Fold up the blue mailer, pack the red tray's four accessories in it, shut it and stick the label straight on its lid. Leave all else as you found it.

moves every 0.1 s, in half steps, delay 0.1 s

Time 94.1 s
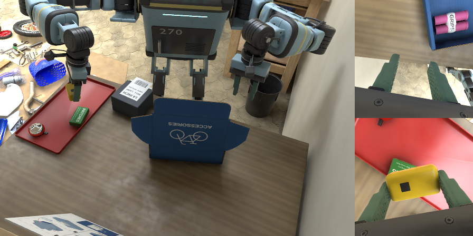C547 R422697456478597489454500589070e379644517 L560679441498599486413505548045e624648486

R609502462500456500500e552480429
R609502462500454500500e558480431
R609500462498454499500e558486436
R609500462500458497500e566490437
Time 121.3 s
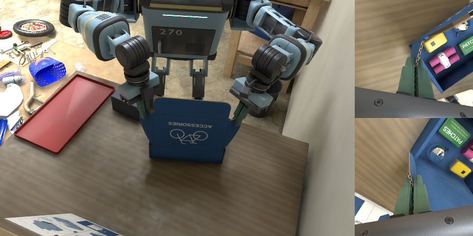C547 R483679418511598484586499551003e425630483 L549680413478594475424499565002e612653479

R517502511496564502500 L485500513498434499500
R518502509496564502500 L484502511497436500500
R517502508494562501500 L486502509497438500500
R516502505496560499500 L484502508496440502500
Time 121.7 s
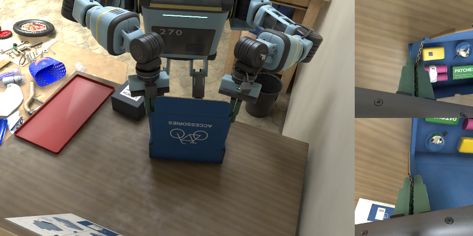C547 R487679420502598478599500511003e430625484 L546680416490594466404500528002e610651478

R514502505491552498500 L486502509493448502500
R510504510486542499500 L490504513488458503500
R507510520474528501500e494470518 L496510522476472505500e518504509
R504516531463514502500e482464524 L501516531465486503500
